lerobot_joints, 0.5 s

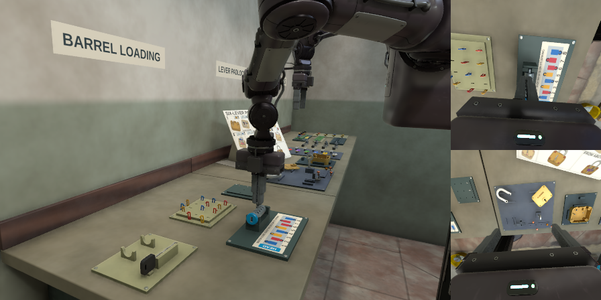R joints -19 131 24 117 -69 34 139, 417 -316 286, 0 0 -100, 0 -100 0, 110. L joints 96 48 -116 116 -69 -5 65, 402 194 70, 0 0 -100, -100 2 0, 2. Torso joints 792. Base. Camera 185 856 325, 42 -89 -19, -90 -43 3
{"right_j1.pos": -18.6, "right_j2.pos": 131.5, "right_j3.pos": 23.9, "right_j4.pos": 117.4, "right_j5.pos": -69.3, "right_j6.pos": 33.7, "right_j7.pos": 139.4, "right_grip.pos": 100, "left_j1.pos": 96.2, "left_j2.pos": 48.0, "left_j3.pos": -115.6, "left_j4.pos": 115.5, "left_j5.pos": -69.1, "left_j6.pos": -5.2, "left_j7.pos": 64.8, "left_grip.pos": 2, "t1.pos": 792.3, "forward.pos": 0.0, "left.pos": 0.0, "turn_left.pos": 0.0}

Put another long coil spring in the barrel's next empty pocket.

{"right_j1.pos": -18.6, "right_j2.pos": 131.5, "right_j3.pos": 23.9, "right_j4.pos": 117.4, "right_j5.pos": -69.3, "right_j6.pos": 33.7, "right_j7.pos": 139.4, "right_grip.pos": 100, "left_j1.pos": 95.5, "left_j2.pos": 47.8, "left_j3.pos": -115.8, "left_j4.pos": 115.1, "left_j5.pos": -68.6, "left_j6.pos": -5.8, "left_j7.pos": 64.5, "left_grip.pos": 0, "t1.pos": 792.3, "forward.pos": 0.0, "left.pos": 0.0, "turn_left.pos": 0.0}
